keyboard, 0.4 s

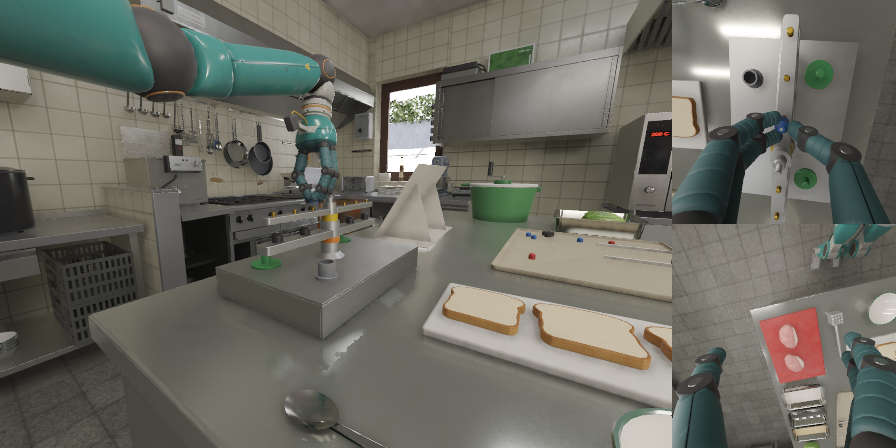R 519 -217 -218, 0 100 0, -71 0 71, 126, tips 0 -75 146, 12 74 147, -12 74 147. L -44 35 539, -3 98 -18, -82 8 57, 5, tips 0 12 145, 12 -11 147, -12 -9 147. Base. Head 45 10. Camera 227, 0 17 98, 100 0 0

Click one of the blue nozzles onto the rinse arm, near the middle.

L> f8 x5
